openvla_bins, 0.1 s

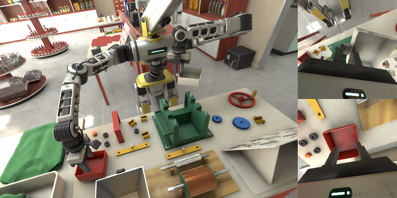R -256 269 621, 11 77 63, 11 62 -78, 55. L 164 -142 804, 11 77 63, 93 15 -34, 22. Base. Camera 661, -11 -77 -63

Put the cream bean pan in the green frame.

128 128 128 128 128 128 127 123 129 132 130 140 137 0 128 128 128
